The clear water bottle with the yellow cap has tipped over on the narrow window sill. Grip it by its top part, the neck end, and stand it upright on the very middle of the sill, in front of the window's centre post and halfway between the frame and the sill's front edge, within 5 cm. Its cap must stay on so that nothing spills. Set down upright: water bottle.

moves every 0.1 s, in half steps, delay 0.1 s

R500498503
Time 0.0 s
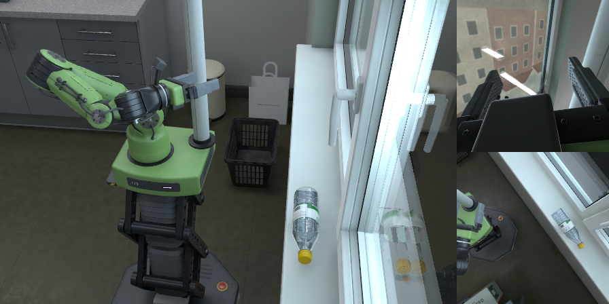C538 R482676550578507562439524575094e382658535

R503500500496502504500
R506504495488504508494
R518512484475510515500
R528520468461516523491
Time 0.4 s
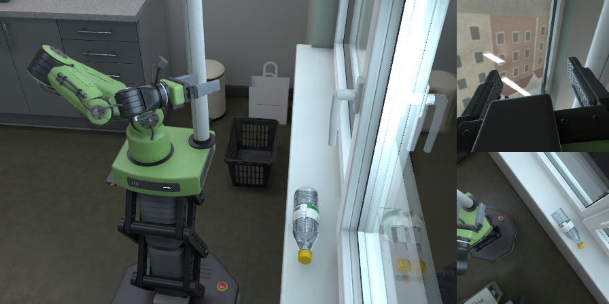C538 R483677548579514559439526575088e383656537

R536526456452518528500
R542530445449520531495
R546530432445520529500
R548532422444520528494
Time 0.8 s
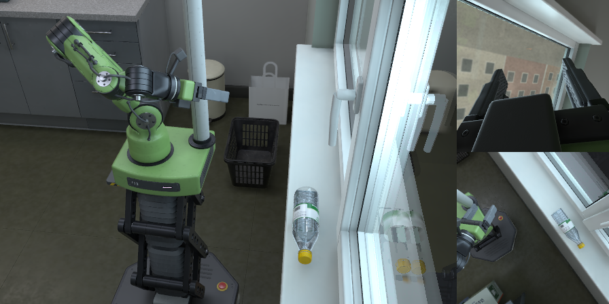C538 R491683537579549536443540572079e395643550

R548532411445520526500
R550532404447518525495
R552532400447516522500
R552532397450514519494
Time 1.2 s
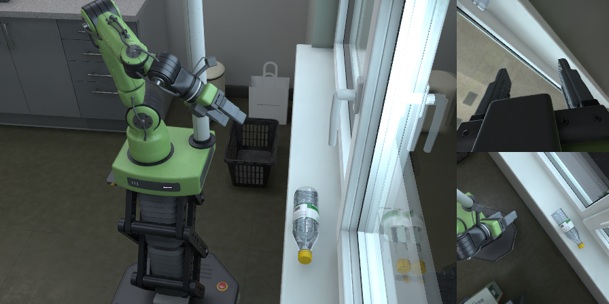C538 R502691517570572502442555560068e416634559

R549530397454512518500
R547528398457508515496
R547526401458506514500
R546528400461504514500
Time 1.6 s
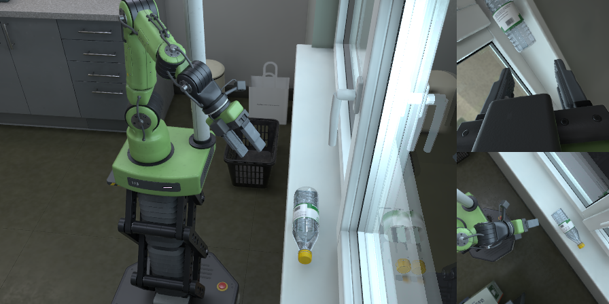C538 R514698495558576472437564544058e440633560

R546528403464500514500e620536479
R546528403467498514500
R546530408471496516500
R543530414475492518500
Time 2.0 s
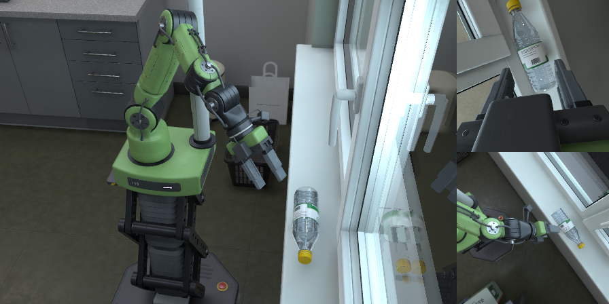C538 R524705474549574454429564527058e465640555

R537528428481490518500
R527526444488488517500
R517520465492490512500
R508514482497492511500
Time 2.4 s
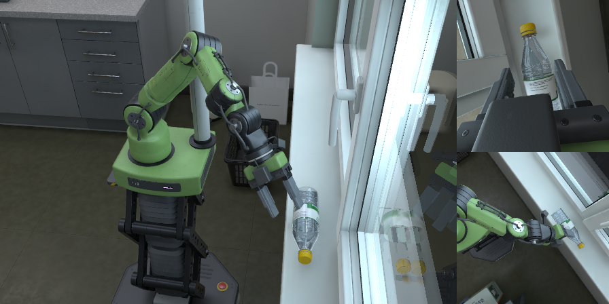C538 R532712459543575449419556514058e479651545

R503506494498494507500
hold
hold
hold
hold
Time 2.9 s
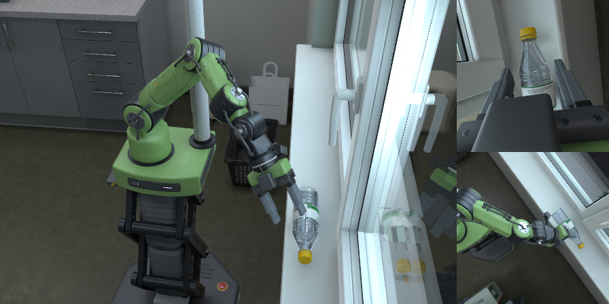C538 R533714457541576450416553511058e481654541

hold
R497492506
hold
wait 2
R503504489500500500482
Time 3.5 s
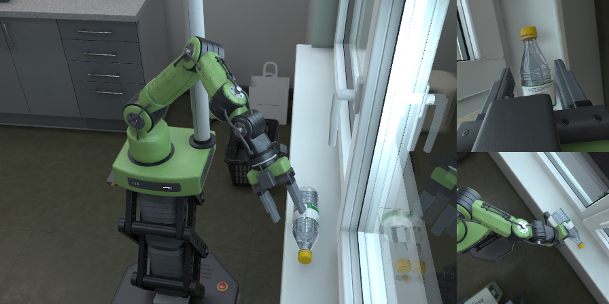C538 R533714457541576450416553511058e481654542

R507512475
R514528459501498499500
R522542450503498497500
R524546453
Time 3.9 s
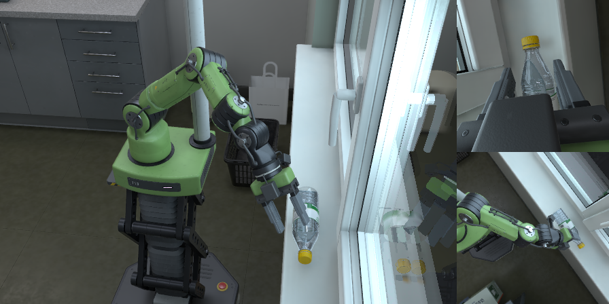C538 R536718450542576451416553511048e482658536

R522540465
R518530478
R513522488500498500500
R510518490
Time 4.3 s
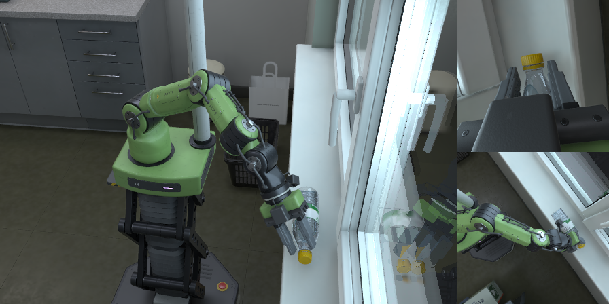C538 R540727443542576451416553511040e484668525

R507516490
R503510494
hold
R498496504
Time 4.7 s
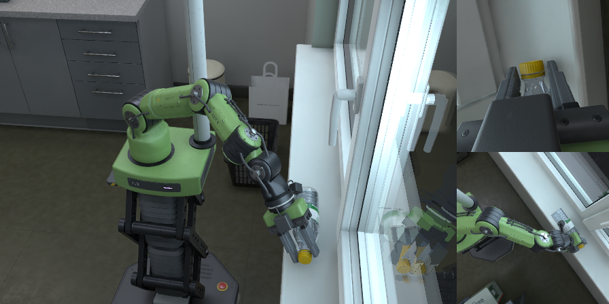C538 R542731441542577452416553511040e485672522

hold
R498496504499500499460
hold
hold
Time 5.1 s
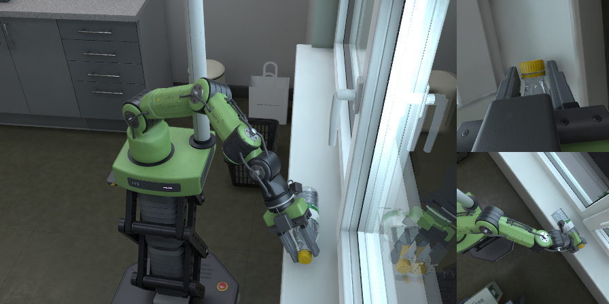C538 R542730441543576451416554510040e485672522

hold
hold
hold
R497494503500500500500
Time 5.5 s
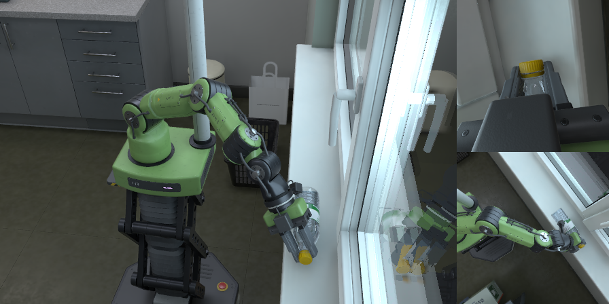C538 R542731441543576452416554511030e485672522

hold
hold
hold
hold
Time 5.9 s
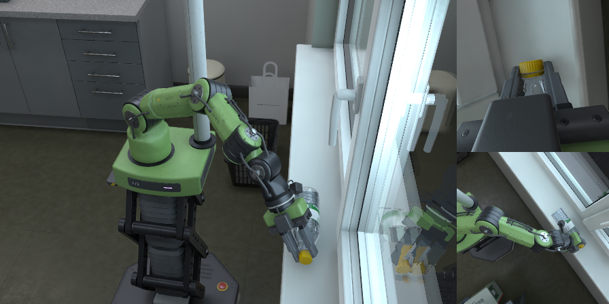C538 R542730441542576451416553511030e485672522

hold
hold
hold
R497490503496500498500
R498480504490500495500
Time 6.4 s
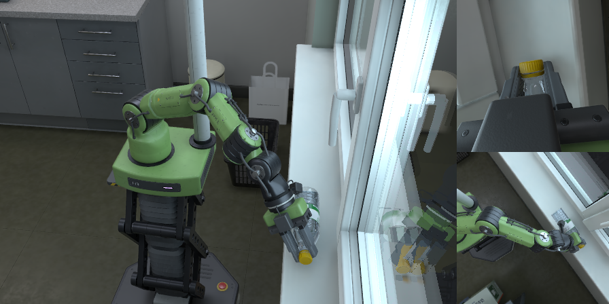C538 R542730441542576451416553511030e485672522

R498466507481500491500e518482540
R500454508474500486500
R501448510469498485500
R501446510467498485500
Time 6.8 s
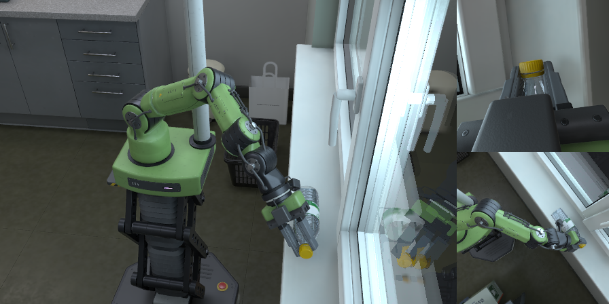C538 R542724441547567443420559503030e487668530

R501446510468496486500
R501446510468496486500
R501446513468494486500
R501448516466492488500e510496531
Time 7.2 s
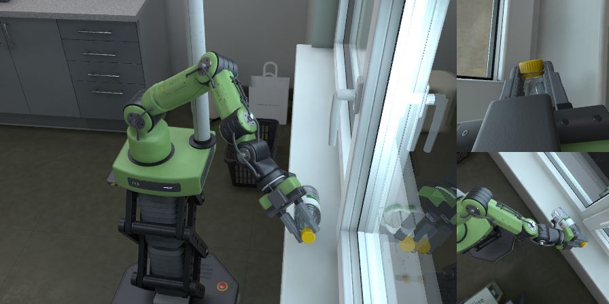C538 R543714443555546430426566485030e489663540

R501450516466492488500
R502450517465490489500
R501452516466490490500
R502456517468490492500
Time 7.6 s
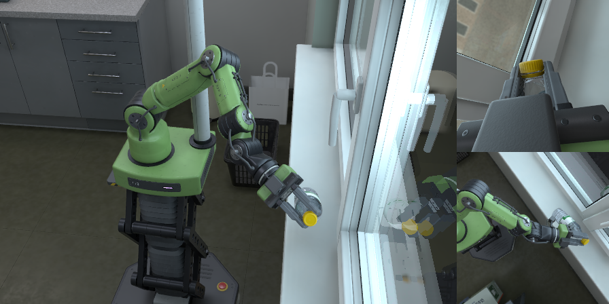C538 R544705446562525426433566466030e490662546

R504458519466490493500
R502460520466490493500
R502462523468488495500e515516505
R502466526466488496500
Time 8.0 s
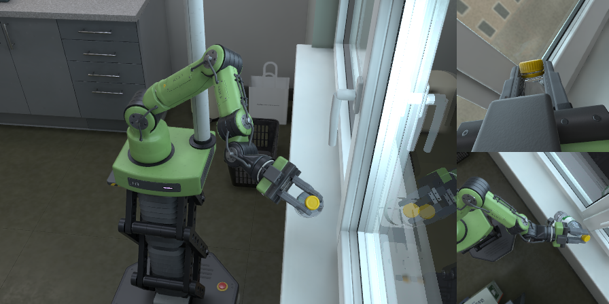C538 R545695449569499428440555442030e492663547

R503468524466490496500
R503472524468490497500
R502472526466490499500
R500476527465490500500
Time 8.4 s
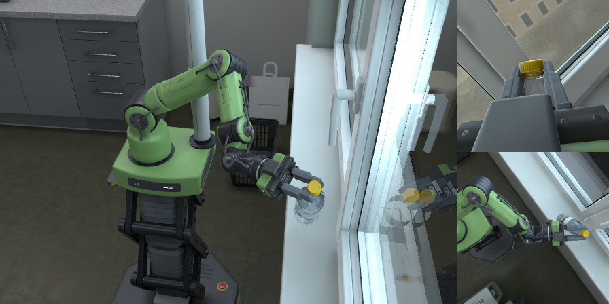C538 R546689454574481436446539425030e495667547

R500480527466490502500
R502482528466490502500
R502484528467492503500
R502488526470494503500
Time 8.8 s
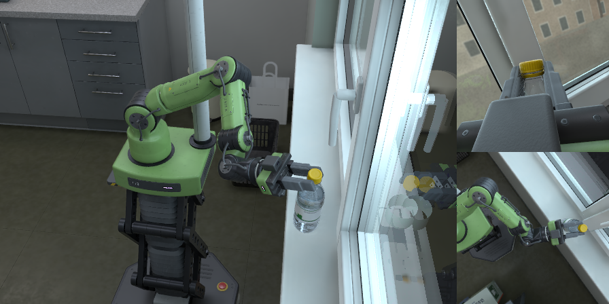C538 R547685460579467449452517414030e498671546

R501490521477494502500
R501492516486496500500
hold
R497494506497500500500
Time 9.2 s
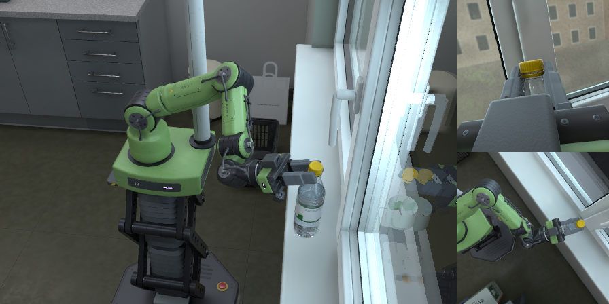C538 R548684464582460458455501411030e499674544

hold
hold
R499504501
R499512501
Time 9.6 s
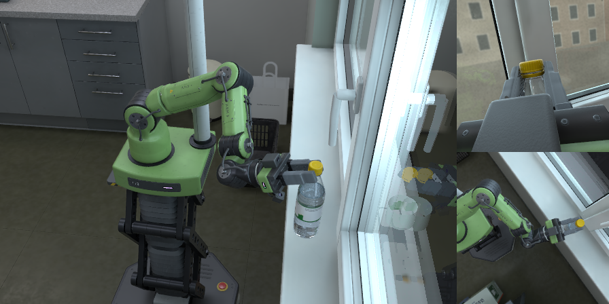C538 R548684464582460459455500411030e499674544

R497514503
R497510503
hold
hold
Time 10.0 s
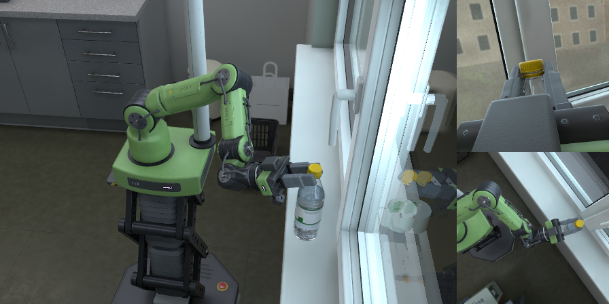C538 R547686464581459459455499411030e498674542

hold
R501510501501500501528
hold
R500510500
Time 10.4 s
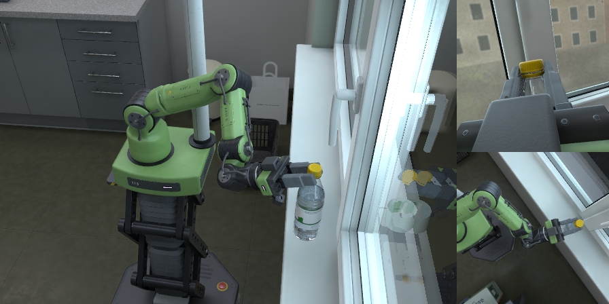C538 R547686464581459459455499411030e498674542

hold
hold
hold
hold
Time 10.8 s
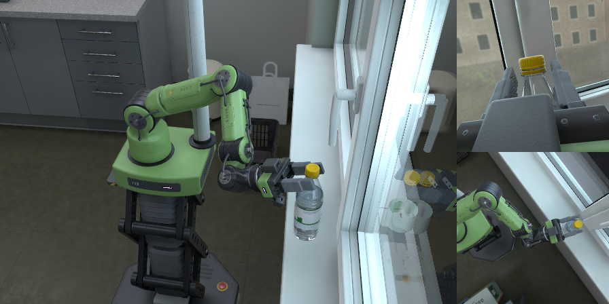C538 R548688464582459459455500411056e499675542

hold
R491492505
R483486511497500497500
R470482517497500494500
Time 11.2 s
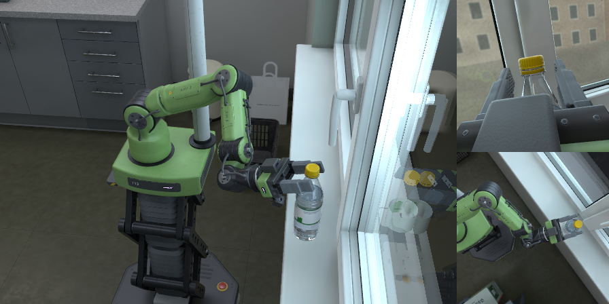C538 R547688464582460459455500411058e499675542

R453482522497502494500
R442482529496502493500
R442482532496502493500
R452482525496500493500
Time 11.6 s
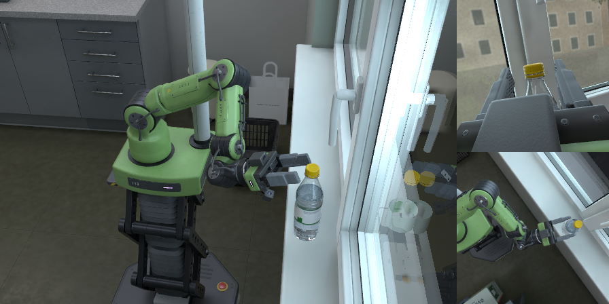C538 R538684468579455459454500411058e497671544

R467484517497500494500
R481490509
hold
R497496506
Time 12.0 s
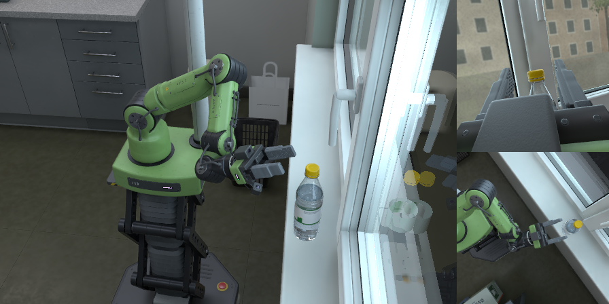C538 R531682472578452459453500411058e495668545

hold
R497498503
hold
hold
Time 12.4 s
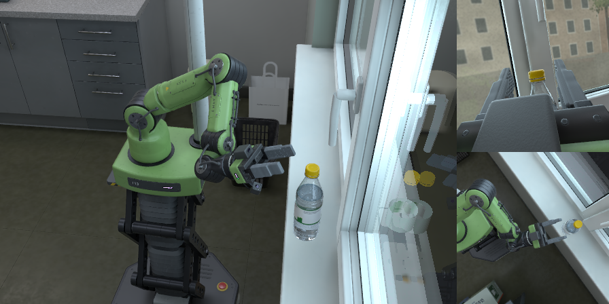C538 R531682472578452459454500411058e495668545

hold
hold
hold
hold
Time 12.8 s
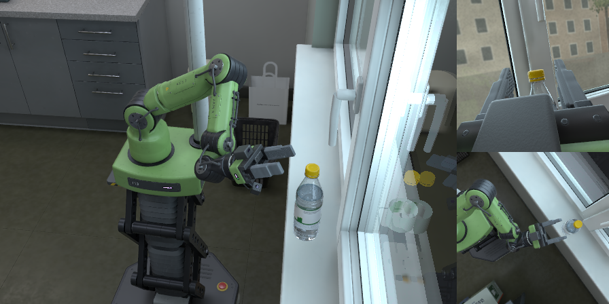C538 R531682472578452459454500411058e495668544

hold
hold
hold
hold
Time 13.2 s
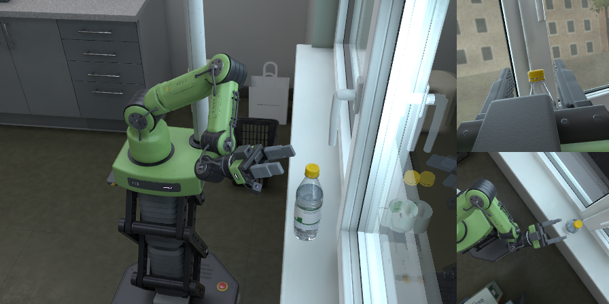C538 R531682472578452459454500411058e495668544

done
